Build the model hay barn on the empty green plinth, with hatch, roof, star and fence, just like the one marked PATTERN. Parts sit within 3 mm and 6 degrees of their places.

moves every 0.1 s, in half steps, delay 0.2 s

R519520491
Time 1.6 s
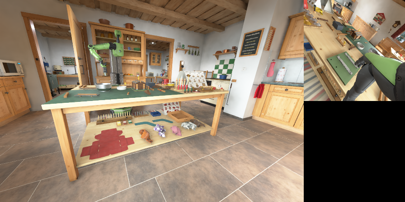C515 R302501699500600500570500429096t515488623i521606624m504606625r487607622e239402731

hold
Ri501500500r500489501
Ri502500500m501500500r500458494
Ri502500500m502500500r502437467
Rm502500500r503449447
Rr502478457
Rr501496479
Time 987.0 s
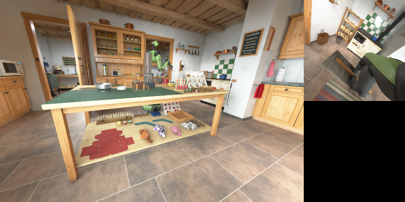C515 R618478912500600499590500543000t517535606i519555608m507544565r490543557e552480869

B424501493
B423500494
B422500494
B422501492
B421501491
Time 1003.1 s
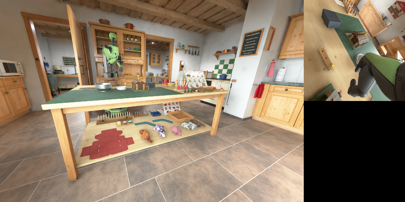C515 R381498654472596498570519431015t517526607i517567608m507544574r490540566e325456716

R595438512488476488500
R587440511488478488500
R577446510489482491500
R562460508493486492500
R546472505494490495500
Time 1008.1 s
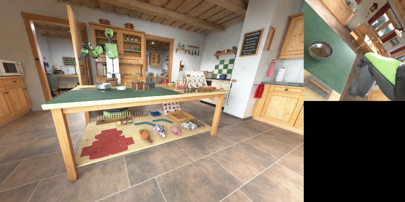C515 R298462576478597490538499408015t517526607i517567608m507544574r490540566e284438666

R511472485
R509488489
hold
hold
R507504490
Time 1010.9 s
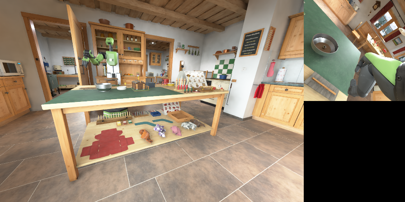C515 R298490575479597491539500408015t517526607i517567608m507544574r490540566e285467664

R506546492e499560508
R506544492e497558507
R505542494e497558507
R505542494e497556507
R505542494e497556507
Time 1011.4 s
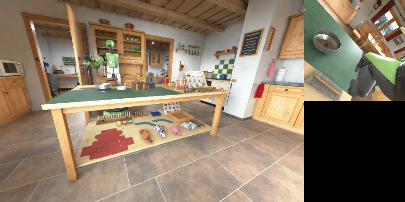C515 R299502575479597491539500408015t517526607i517567608m507544574r490540566e285480664

R506544492e499556508
R506542492e499556508
R506542492e499556508
R505542494e499556508
R505542494e499556508
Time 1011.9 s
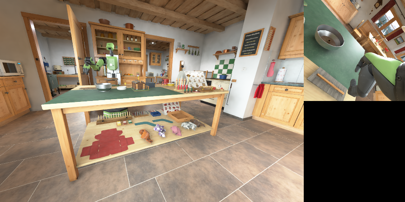C515 R299511575479597491539500408015t517526607i517567608m507544574r490540566e285489664

R505544494e499556508
R505540494e499554506
R505540494e499554506
R506542492e499554506
R505544494e499556506
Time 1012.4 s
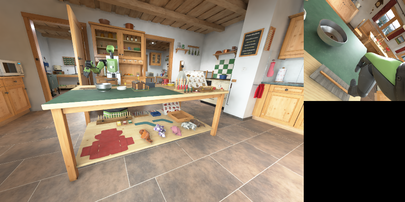C515 R299521575478597491539500408015t517526607i517567608m507544574r490540566e285499665

R505538494e499554506
R507530494e498548504
R505520494e498536504
R505512494e499526506
R505508494
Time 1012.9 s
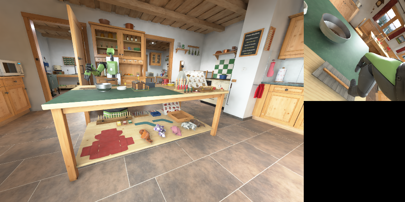C515 R299531575479597491539500408015t517526607i517567608m507544574r490540566e285510664

hold
hold
hold
R506512496
R508520497
R507532494
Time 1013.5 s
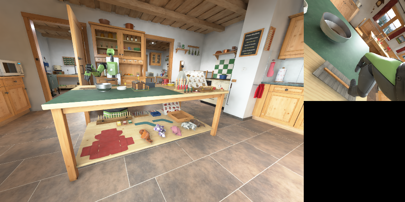C515 R299531575479597490539499408015t517526607i517567608m507544574r490540566e285510664

R504540491
R501540492
R501530492
R503518493
hold
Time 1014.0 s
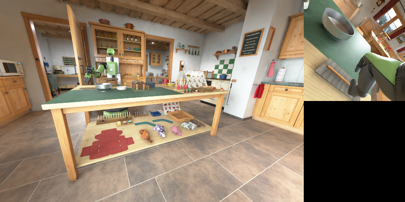C515 R299538575478597491539500408015t517526607i517567608m507544574r490540566e285513666

hold
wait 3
R507506490
R509508489
R509508489
hold
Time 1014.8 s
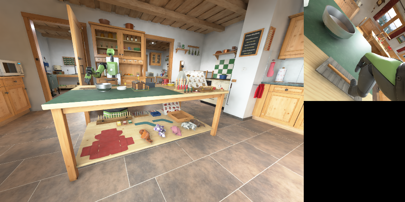C515 R298540574478597491538500408015t517526607i517567608m507544574r490540566e284514666

R506504492
hold
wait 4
R504512495
R503522497502500501500t500504500i500497500
R503536499t500503499i501497499
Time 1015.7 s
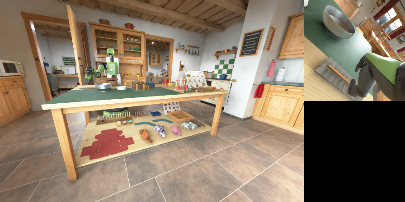C515 R299541574479597490539499408015t517526607i517567608m507544574r490540566e285513666

R503544499502502501500t500503500i500498500
R503544497t500501499i500498499
R504536495t500501500i500499500
R505528494t500501499i500497499
R505522494500500500500t500500501i500501500
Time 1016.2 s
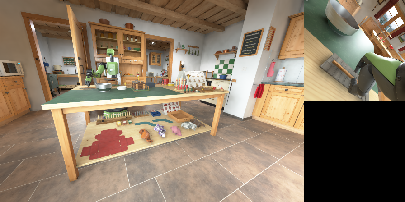C515 R298548575479597492538501408010t517529606i518564608m507544574r490540566e284516667

R506516492i500501500
hold
hold
R505504494t500504499i500496500
Rt500505499
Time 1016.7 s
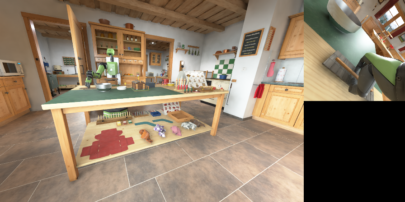C515 R298552575479597492538501408009t517530607i518564607m507544574r490540566e284517668

Ri500495500
Ri500495500
Rt500501500i500495500
Rt500501500i501495500
Rt500502500i500495500
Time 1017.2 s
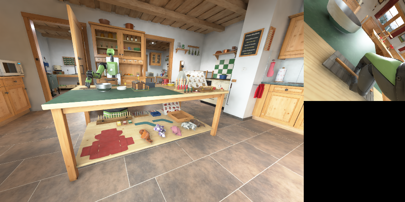C515 R298552575479597492538500408001t517535606i518557608m507544574r490540566e284518668

Rt500499500i500499500
Rt501502498i501498498
Rt501505497i501495497m500500497r500500497
Rt501507496i501494496
Rm500500497r500500497
Rt500508497i501493496m500500497r500500497
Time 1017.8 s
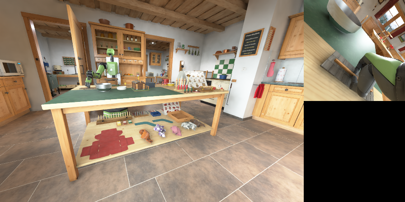C515 R298552575479597492538500408000t518535606i519555607m507544572r490541564e284518668

Rm500500497
Rm500500497r500500497
R505504494m500500497r500501497
R505494494e498508510
R505480494m500500497r500501498e498492510
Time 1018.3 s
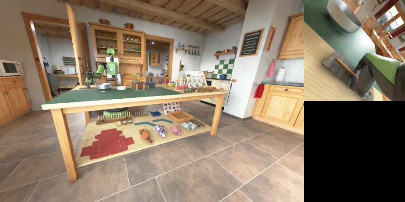C515 R298552575479597492538500408000t518536606i519555608m507544568r490541560e284518668

R506466492e498480510
R506468492t501507497m500500497r500501498e498480510
R505484494e497496512
R505498494
hold
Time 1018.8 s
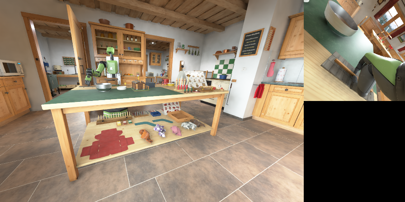C515 R298545575479597491538500408000t517536606i519555608m507544563r490542556e284510668

hold
hold
R510496492
R510486492
R502476490500502500500
R487468490498506499500
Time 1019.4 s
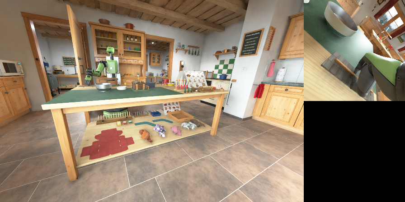C515 R299544575479597492538500408000t517536606i519555608m507544563r490543556e284510668

R457460487496512500500
R430456486493518501500
R415454488491522500500
R414450492489524500500
R414446496488524501500
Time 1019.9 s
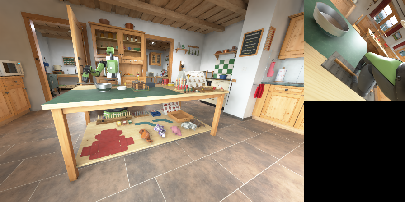C515 R290535574478597490531497405000t517536606i519555608m507544563r490543556e280509667

R415444499488524501500
R417442504488522503500
R419440510486522502500
R422438513486522502500
R424436518486522502500
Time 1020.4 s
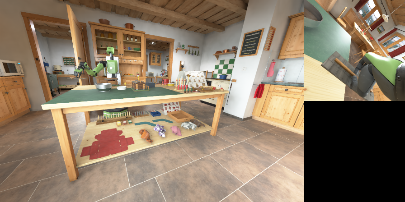C515 R265519575475596484511487401000t517536606i519555608m507544563r490543556e266510668

R430432524486522502500
R435432528485522504500
R440430532485520504500
R442428536482520505500
R447426540482520505500
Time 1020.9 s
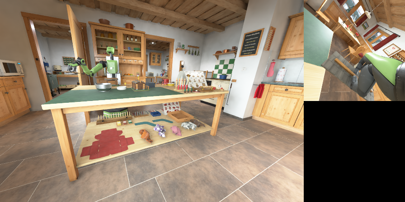C515 R242500583469592476490471405000t517536606i519555608m507544563r490543556e248509671

R454428545482520505500
R461426548480518506500
R467424553479518508500
R474424558479518508500
R481424562479516508500
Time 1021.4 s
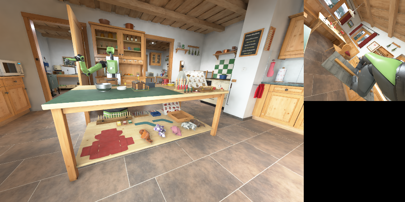C515 R226479597460585465477454414000t517536606i519555608m507544563r490543556e232506677

R488428565479516508500
R496430568478514510500
R504438563480512511500
R509450554483510510500
R512466536488508508500
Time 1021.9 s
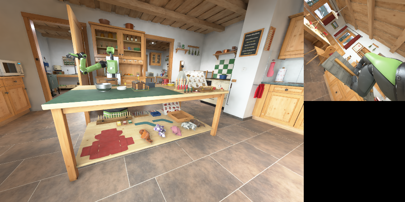C515 R219461614450574456471437428000t517536606i519555608m507544563r490543556e220500684

R515478520491504505500
R516490503
hold
hold
hold
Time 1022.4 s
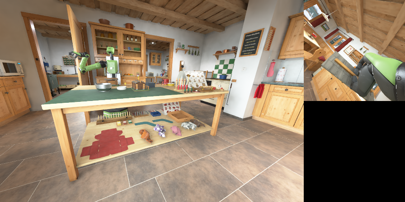C515 R218452626444566450471428437000t517536606i519555608m507544563r490543556e212494689

hold
B500500499
Rt501506497i502492495m500501500 B500500498
hold
B497500504
B490500514
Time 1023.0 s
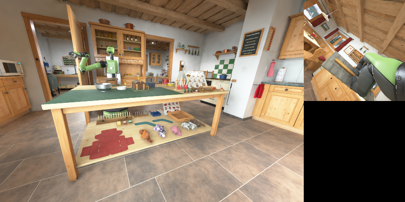C515 R218452626444566451471428436000t517536606i519555608m507544563r490543556e212494689

B482500526
B475499534
R517498492 B468499542
B461499550
B456498559
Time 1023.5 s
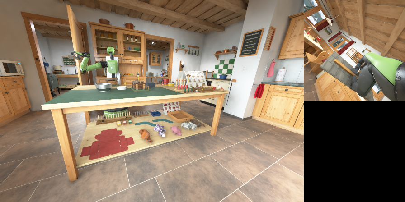C515 R228453625448566446476428434000t518536606i520555608m507545563r490543556e217494688

R519498493 B453498568
B450497573
B447497576
B446497578
R518500495500500500500 B447497578
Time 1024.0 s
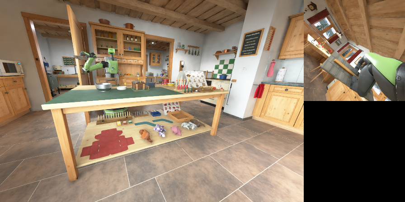C515 R255452631462566436493428431000t518536606i520555608m507545563r490543556e230495689

B449497578
B452497574
B456497569
B461498563
B467498555
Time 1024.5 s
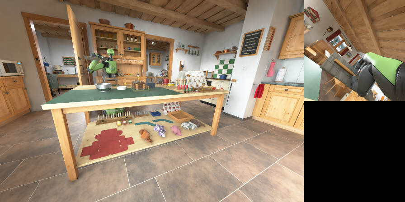C515 R287452648483566427514428432000t518536606i520555608m507545563r490543556e247495697

B473499543
R521502498 B479499530
B486499518
R517500501 B494499508
R520502500500502500500
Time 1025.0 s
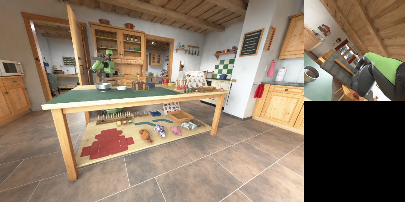C515 R302452660495566425524428435000t518536606i520555608m507545563r490543556e253495701

hold
hold
hold
Rt502506498
hold
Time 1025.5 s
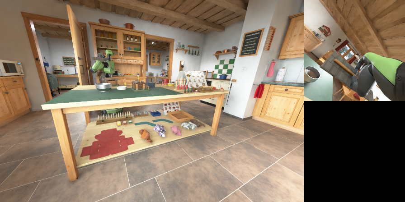C515 R302452661495566425525428435000t518536606i520555608m507545563r490543556e253494701

hold
hold
hold
B500500504
B500500518
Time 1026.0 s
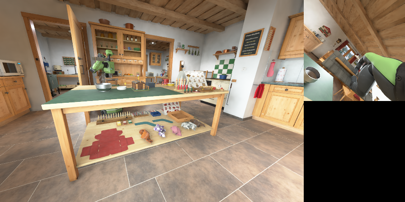C515 R302452661496566425525428435000t519536606i520554608m507545563r490543556e253494701

R521502503 B500500536
B500500553
R524502504 B500500562
R520500505500500500500 B501500567
B502500564
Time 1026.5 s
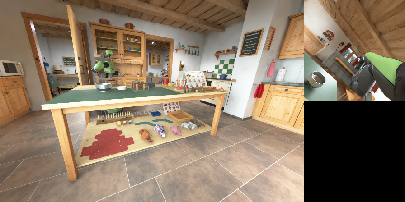C515 R317453665502566425530428437000t519536606i520554608m507545563r490543556e264494701

B502500552
B501500534
hold
R513498506
hold
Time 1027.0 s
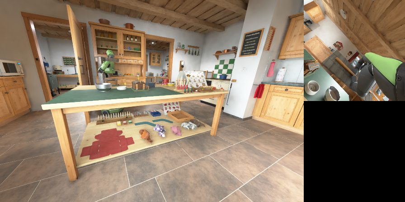C515 R348453678517566427542428444000t519536606i520554608m507545563r490543556e289495703

hold
hold
hold
R521514507502500501500
R524530504505502502500
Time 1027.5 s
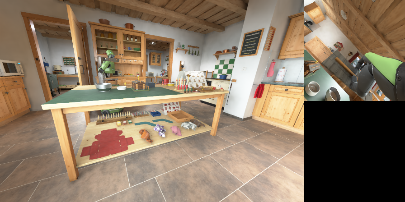C515 R347453678517566427542428444000t519536606i520554608m507545563r490543556e289494703

R523552502509504504500
R522572499511506505500
R520590496513510506500
R516604494516512507500
R511610496516512507500
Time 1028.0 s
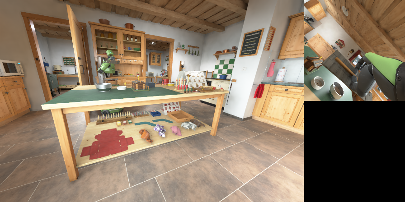C515 R348465676513571431542433439000t519536606i520554608m507545563r490543556e283498703

R507610499515514507500
R500610500514514508500
R493610501514514508500
R488610501512514508500
R488608503510514507500
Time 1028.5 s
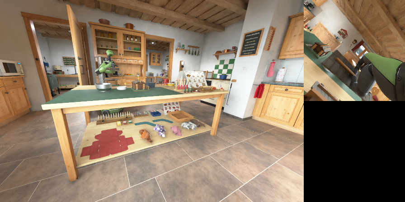C515 R344490674502580440539444427000t519536606i520554608m507545563r490543556e274502704

R494600504509510504500
R502586505508506501500
R510566507505502498500
R516546509503500497500
R518528508
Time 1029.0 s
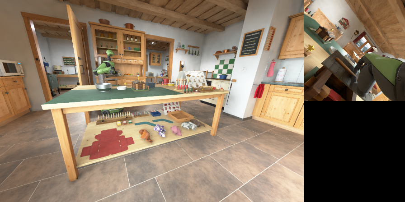C515 R337516673493585448533453419000t519536606i520554608m507545563r490543556e262503706

hold
hold
hold
hold
hold
hold
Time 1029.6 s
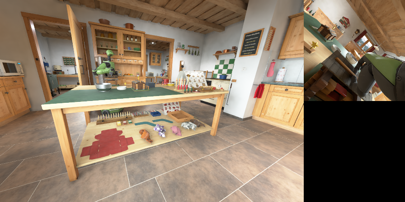C515 R336520673494586449533453418000t519536606i520554608m507545563r490543556e261504706

R517528506504500506500
R517546506507498510500
R517542506506498507500
R516528507
R517522506
R517522506
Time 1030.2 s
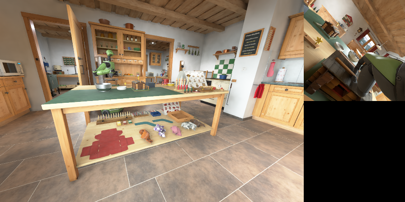C515 R336525673491587452536458417000t519536606i520554608m507545563r490543556e261507708

R519520506500500500500
hold
hold
hold
hold
hold
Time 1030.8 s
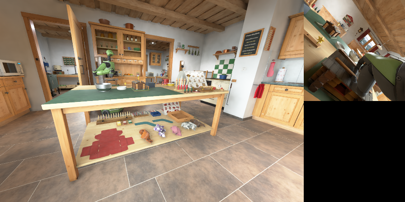C515 R336527673492588452536458417000t519536606i520554608m507545563r490543556e261507708

R519512502
R520512500
R521512498
R521512498
hold
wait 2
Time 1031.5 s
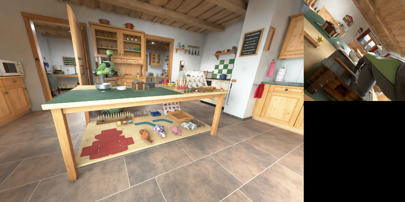C515 R337526672492587452536458417000t519536606i520554608m507545563r490543556e261507708

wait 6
R519514502
R520514500
R520514500
R520514500
hold
hold
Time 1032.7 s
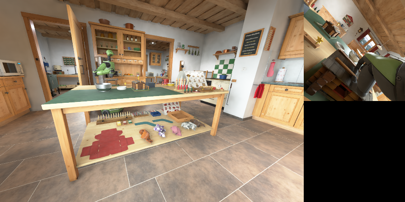C515 R337526672492587452536458417000t519535606i520554607m507545563r490543556e261508708

hold
hold
hold
hold
hold
hold
hold
R520514500
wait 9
Rt500504498i500497498
Rt500499500i500499500
Rt500498500i500502500
Rt500497501i500503500
Rt500497501i500504500
Rt500497500
hold
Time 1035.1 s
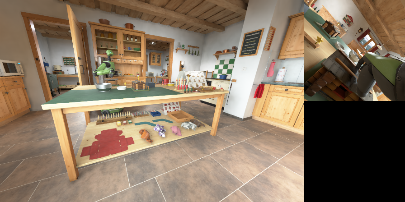C515 R337526671492587452536458417003t518533606i520556607m507545563r490543556e262508708

Rt501498501
R520512505
R519508506
R520502509
R520496513t501499501
R519484515497502501500t500501500
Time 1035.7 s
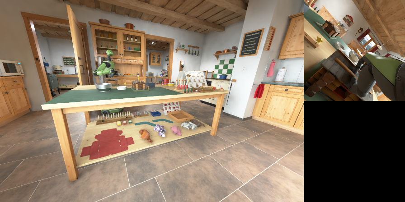C515 R337526671492587452536458417006t519531606i520558607m507545563r490543556e262508708

R520470513497502503500t499502500i499502501m500499502r500499502
R521466512496502505500t499503500i499503501m500499506r500499505
R520472509497502503500t499502500r500499505
R518484508497502503500i499501500m499500506r500499506
R519496506m499500506r500499505
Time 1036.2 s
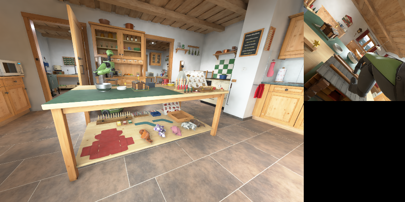C515 R338518673490586451536457417005t518532607i519560608m507544567r490541559e266507707

R519506506t499500500r500499504
hold
Rr500500501
Rm500500501
hold
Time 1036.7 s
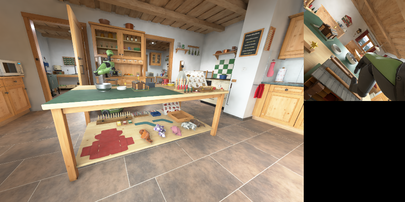C515 R338515673489586450536456418004t517533607i518561608m506543574r490540566e266507707

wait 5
R525498509498498499500t500494500i499507500
R530484511496496498500
R535462516494494495500t500495500
R538446517490492493500
R537436519488492492500
R534436517490492493500
R530450516491494496500
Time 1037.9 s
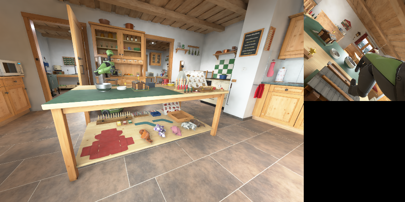C515 R341507674494584446538452421014t517527607i517567608m506544574r490540566e269505706

R525470513493496497500
R522490510
hold
R521506507
hold
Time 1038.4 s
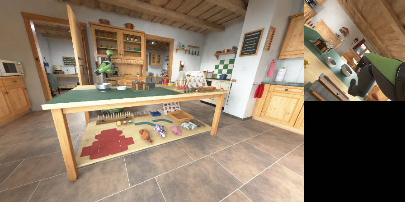C515 R343494676501580440540445427014t517527607i517568608m506544574r490540566e272502704

hold
B500500494
B500500486
B500500483
hold
hold
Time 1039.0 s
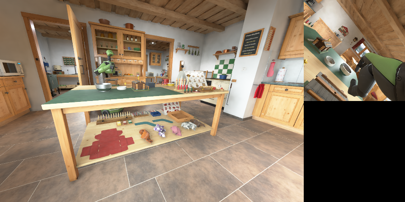C515 R340494674499580440538445426014t517527607i517568608m506544574r490540566e270502704

hold
R524514511502500501500 B500500500
R524524515506500501500
R523538521511502500500
R523552528514504502500
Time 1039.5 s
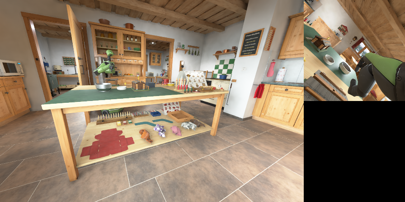C515 R338495674499581441538446425014t517527607i517568608m506544574r490540566e268503704

R522566530518504504500
R522576530520504505500
R519572517515504505500
R517562501509504504500
R515546496505504504500
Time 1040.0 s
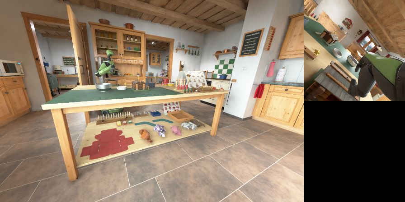C515 R339511679495589455536460416014t517527607i517568608m506544574r490540566e270513710

R516534498
R519520502
hold
hold
hold
